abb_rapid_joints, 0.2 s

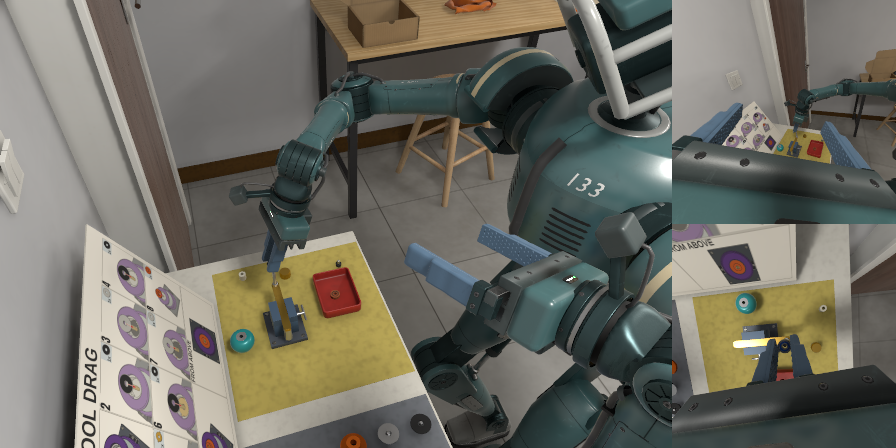R joints 70 44 -68 107 -117 89 51, 513 -180 121, 33 4 -94, 12 -99 0, 18. L joints 53 26 17 128 -84 94 -18, 368 173 461, 42 -90 -11, -86 -35 -38, 110. Torso joints 343. Base. Camera 577 486 841, -19 -69 -69, -96 29 -2
T_ROB_R: MoveAbsJ [70.0,44.0,-68.3,106.7,-117.0,88.8,50.8], vmax, fine, tool0;
T_ROB_R: g_MoveTo 18.1;
T_ROB_L: MoveAbsJ [52.5,26.2,16.7,127.9,-84.0,94.4,-17.8], vmax, fine, tool0;
T_ROB_L: g_MoveTo 110.0;
Set_torso [342.8];
Set_base [0.0,0.0,0.0];

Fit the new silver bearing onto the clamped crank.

T_ROB_R: MoveAbsJ [69.9,44.1,-68.3,107.0,-117.0,88.8,50.9], vmax, fine, tool0;
T_ROB_R: g_MoveTo 14.2;
Set_base [-0.2,0.0,0.0];
